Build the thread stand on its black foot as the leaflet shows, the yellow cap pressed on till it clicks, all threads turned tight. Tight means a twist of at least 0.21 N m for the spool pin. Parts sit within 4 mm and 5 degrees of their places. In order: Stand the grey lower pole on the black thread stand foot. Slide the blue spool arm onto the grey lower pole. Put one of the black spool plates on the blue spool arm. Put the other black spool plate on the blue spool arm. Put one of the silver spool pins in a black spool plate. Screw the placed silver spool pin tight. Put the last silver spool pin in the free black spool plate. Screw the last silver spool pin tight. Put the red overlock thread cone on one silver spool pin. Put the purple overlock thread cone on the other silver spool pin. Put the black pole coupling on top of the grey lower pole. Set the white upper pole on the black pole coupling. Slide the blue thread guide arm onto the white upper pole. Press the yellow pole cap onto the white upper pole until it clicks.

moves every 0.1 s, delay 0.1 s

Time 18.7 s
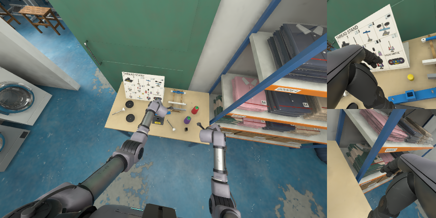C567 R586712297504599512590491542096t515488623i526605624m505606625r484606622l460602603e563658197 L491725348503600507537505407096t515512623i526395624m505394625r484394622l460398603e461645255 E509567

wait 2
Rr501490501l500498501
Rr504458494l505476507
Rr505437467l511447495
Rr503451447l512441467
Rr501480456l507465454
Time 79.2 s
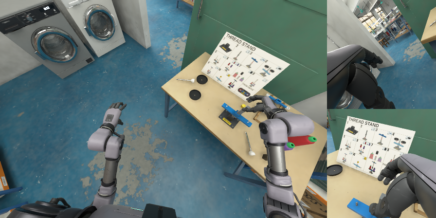C567 R613640315469588535560490579052t515513624i524581626m505581626r489540566l473538559e608636203 L437661307501590543490543410096t515512623i526395624m505394625r484394622l460398603e432655189 E509567

R479495519500491494500t500499500i500501500m500501500
R478500519500491494500t500496500i500504500m500504500
R478504518500491495500t500499500i500501500m500501500
R478507517499491495500t500496500i500504500m500504500
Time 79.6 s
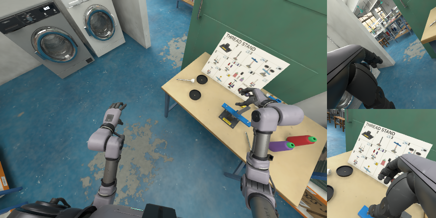C567 R603639324472591531548485587058t515510624i524584626m505584626r489540566l473538559e594643218 L437661307500590543490543410096t515512623i526395624m505394625r484394622l460398603e432655189 E509567

R478509517499491495500t500498500i500501500m500501500
R478512517500490496500t500495500i500504500m500504500
R480513516499490496500t500498500i500501500m500501500
R482513514499491495500t500496500i500504500m500504500
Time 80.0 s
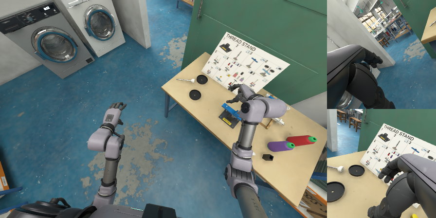C567 R594643331474593526533484593065t515507624i524587626m505587626r489540566l473538559e582646228 L437661307500590543490543410096t515512623i526395624m505394625r484394622l460398603e432655189 E509567

R481515515499491495500t500498500i500502500m500502500
R481515515499491496500t500495500i500505500m500505500
R481516515499490496500t500498500i500502500m500502500
R482515515499489495500t500495500i500504500m500504500
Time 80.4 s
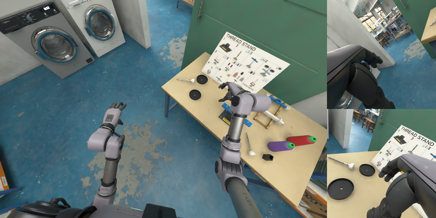C567 R586650337477595521519484597073t515503624i525591626m505591626r489540566l473538559e572646235 L437661307500590543490543410096t515512623i526395624m505394625r484394622l460398603e432655189 E509567

R482516516498489495500t500498500
R481516517498489495500t500495500i500505500m500505500
R480515517498488494500t501498500i500502500m500502500
R480514516497488494500t501495500i500504500m500505500
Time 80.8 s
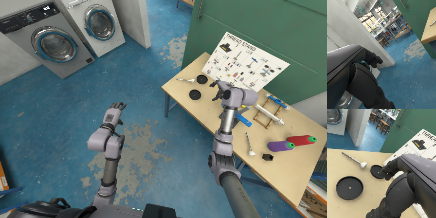C567 R577657344482597514500486599083t514498624i525596626m505596626r489540566l473538559e564644242 L437661307501590543490543410096t515512623i526395624m505394625r484394622l460398603e432655189 E509567

R481514516497489494500t500498500m500503500
R481514516497489493500t500495500i500505500m500505500
R479513516497488493500t500498500i500502500m500502500
R478512516497488493500t500496499i500503499m500504499
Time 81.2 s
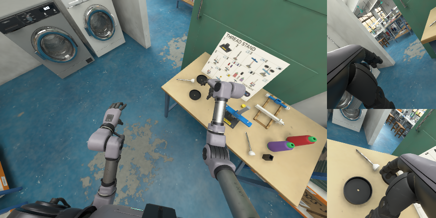C567 R569663351490599507481492598093t515493624i525601626m505600626r489540566l473538559e557639250 L437661307501590543490543410096t515512623i526395624m505394625r484394622l460398603e432655189 E509567

R478513516497489493500
R481518513497491494500t500496499i500504499m500504500
R484523510497493496500t500500501i500501500m500500501
R492523505499496497500t500498499i500502499m500503500
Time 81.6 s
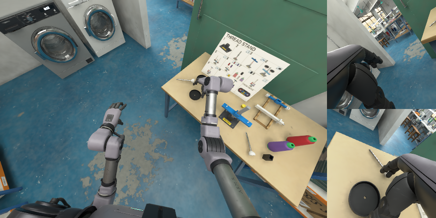C566 R560671357499600500465499594096t515489623i526605625m505604625r489540566l473538559e551633258 L437661307501590543490543410096t515512623i526395624m505394625r484394622l460398603e432655189 E509567

R498519501i500501500
R500513499
Rt500499500
hold
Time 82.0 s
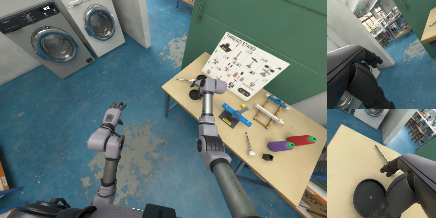C567 R559678358501600500463500593096t515488623i526606624m505606625r489540566l473538559e550632259 L437661307501590543490543410096t515512623i526395624m505394625r484394622l460398603e432655189 E509567

hold
hold
R500501500
hold
hold
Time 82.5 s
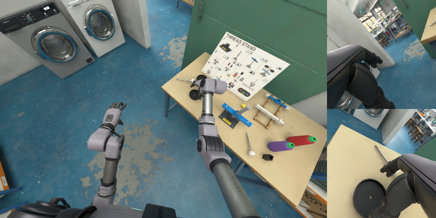C567 R559678358500600500463500593096t515488623i526606624m505607625r489540566l473538559e550632259 L437661307501590543490543410096t515512623i526395624m505394625r484394622l460398603e432655189 E509567

hold
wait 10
R501507500
R501513500499500501500
R500514499
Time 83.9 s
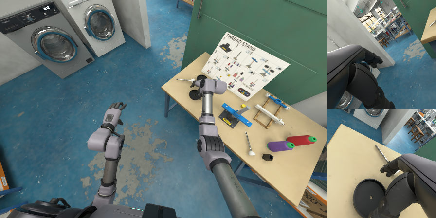C567 R559679358500600500463500593096t515488623i526606624m505607625r489540566l473538559e550632259 L437661307501590543490543410096t515512623i526395624m505394625r484394622l460398603e432655189 E509567

R500513500
R500513500
R500510500
R500506500
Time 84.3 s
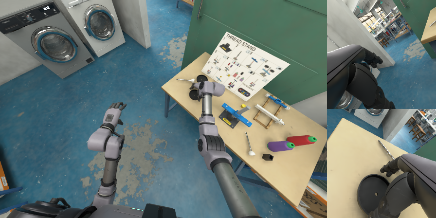C567 R559685358500600499463501593096t515488623i526606624m505607625r489540566l473538559e551631259 L437661307501590543490543410096t515512623i526395624m505394625r484394622l460398603e432655189 E509567

hold
hold
Rt500506501i500496501m500498500
Rt500510501i499492501m500494500
Ri499490501m500491500
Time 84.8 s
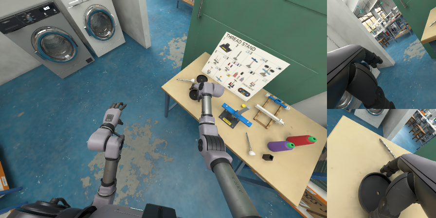C567 R559687358500600499463500593096t515490623i526604625m505606625r489540566l473538559e551631259 L437661307501590543490543410096t515512623i526395624m505394625r484394622l460398603e432655189 E509567

Rt500506500m500490500
Rt500501500i500501500m500494500
Rt500503500i500499500m500499500
Rt501515501i499493501m500494500r500500499l500500499
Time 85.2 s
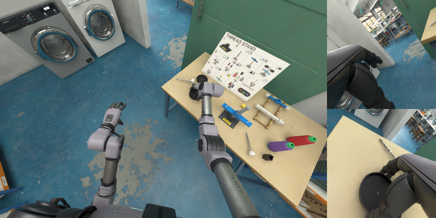C567 R559687358500600499463500593086t515497624i525597625m505598625r489540566l473538559e551631259 L437661307501590543490543410096t515512623i526395624m505394625r484394622l460398603e432655189 E509567

Rt501528500i499487501m500488500r500500497l500500497
Rt502537498i499483501m500482499
Rt502535498i499482501r500500497l500500498
Rt503536498i499481501m500481499r500500497l500500498
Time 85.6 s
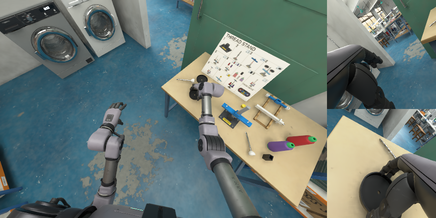C567 R559687358500600499463500593082t514499624i525596625m505598625r489540564l473538557e551631259 L437661307501590543490543410096t515512623i526395624m505394625r484394622l460398603e432655189 E509567

Rr500500497l500500498
Rr500500497l500500498
R500498500
R500488499r500501497l500501498
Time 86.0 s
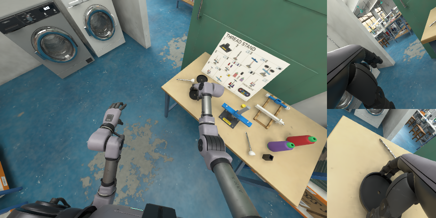C567 R559687358500600499463500593082t514500624i525596625m505597625r489540560l473538554e551631259 L437661307501590543490543410096t515512623i526395624m505394625r484394622l460398603e432655189 E509567

R502477498500501500500
R508475495500505499500
R514477490500509499500r500501499l500501499
R517481486500510499500
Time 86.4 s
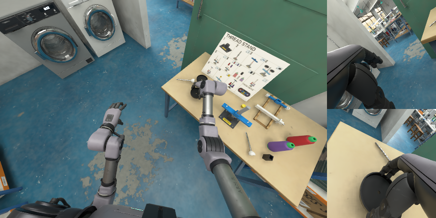C567 R561679357500600500466500594082t514499624i525596625m505597625r488541557l473539552e550633257 L437661307501590543490543410096t515512623i526395624m505394625r484394622l460398603e432655189 E509567

R518482485500510499500
R517483485500510500500r500501499l500501499
R517484485499510500500
R517485485499510500500
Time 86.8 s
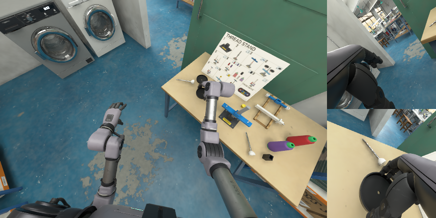C567 R568670350501600500482500598082t514499624i525596625m505597625r488542556l472540551e551638252 L437661307501590543490543410096t515512623i526395624m505394625r484394622l460398603e432655189 E509567

R517485484499510500500
R516485484499509500500
R517485484499509500500
R517485485499509500500
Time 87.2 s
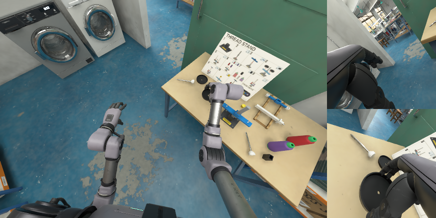C567 R576664343501600499496501600082t514499624i525596625m505597625r488543556l472540551e554641248 L437661307501590543490543410096t515512623i526395624m505394625r484394622l460398603e432655189 E509567

R517486486499509500500
R517487486499509501500
R518487485499510501500
R519488485499510500500
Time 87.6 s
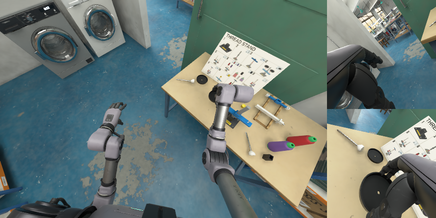C567 R583657337500600498511502599082t514499624i525596625m505597625r488543556l472540551e558643245 L437661307501590543490543410096t515512623i526395624m505394625r484394622l460398603e432655189 E509567

R520489485500510500500
R521491485501510500500
R521494485501510500500
R521496484501511500500
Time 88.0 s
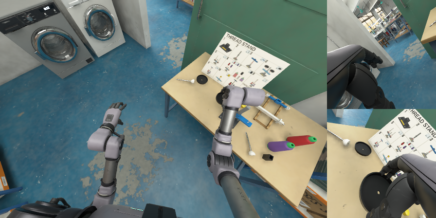C567 R592652330499600499526501597082t514499624i525596625m505597625r488543556l472540551e564645241 L437661307501590543490543410096t515512623i526395624m505394625r484394622l460398603e432655189 E509567

R520498484501510499500
R514506489500506499500
R507512495500503500500
R502509499t504536497
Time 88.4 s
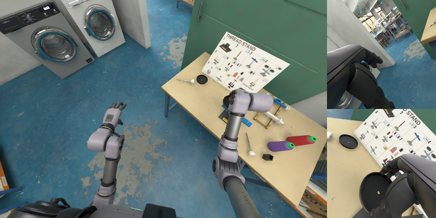C567 R600652324500600500539500592082t514499624i525596625m505597625r488543556l472540551e569646236 L437661307501590543490543410096t515512623i526395624m505394625r484394622l460398603e432655189 E509567

R500504500
hold
hold
hold
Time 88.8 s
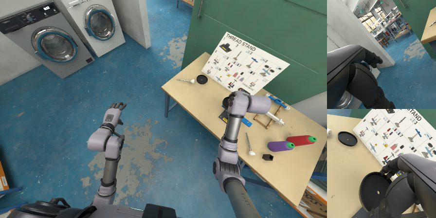C567 R601655323500600500540500592082t515500624i525596625m505597625r488543556l472540551e569647234 L437661307501590543490543410096t515512623i526395624m505394625r484394622l460398603e432655189 E509567

R500504500
R501508500499500500500
R501510500
R501508501
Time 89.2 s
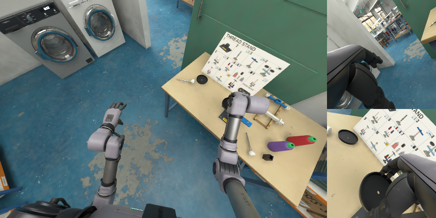C567 R601657323500600499540501592082t515500624i525596625m505597625r488543556l472540551e569647234 L437661307501590543490543410096t515512623i526395624m505394625r484394622l460398603e432655189 E509567

R500505501
hold
R500500500
hold
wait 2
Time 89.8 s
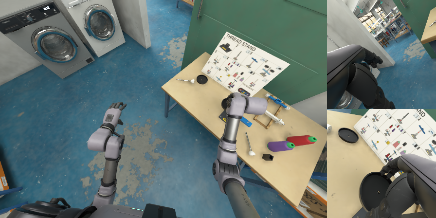C567 R601659323500600500540501592082t515500624i525596625m505597625r488543556l472540551e569648233 L437661307501590543490543410096t515512623i526395624m505394625r484394622l460398603e432655189 E509567

R501501500
R501502500
R500504500t502535497i499481501
R500505500
R500505500
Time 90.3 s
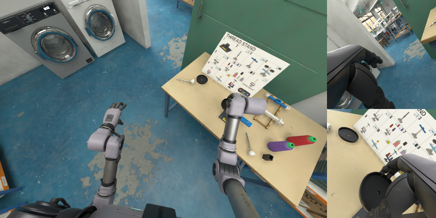C567 R601661323500600500540501592082t515500624i525596625m505597625r488543556l472540551e569648233 L437661307501590543490543410096t515512623i526395624m505394625r484394622l460398603e432655189 E509567

R500505500
R500506500
R500506500
R500506500
